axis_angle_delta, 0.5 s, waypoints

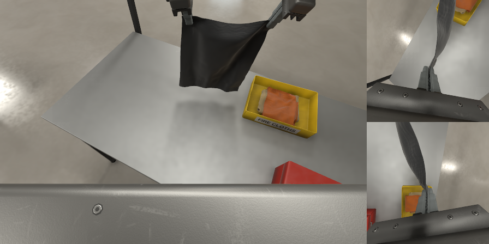R 607 -258 386, 35 10 -93, 94 -8 34, 2. L 624 -16 387, 32 -19 -93, -94 8 -34, 2. Base. Head 0 61. Camera 115 1 671, 48 0 -87, 0 -100 0

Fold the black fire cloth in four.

right position: -4.1 2.0 0.0; rotation: -0.05 0.07 1.00 9.1; gripper: 0.0
left position: -7.9 2.2 -0.1; rotation: 0.11 0.09 0.99 9.4; gripper: 0.0
base: 0.0 0.0 0.0
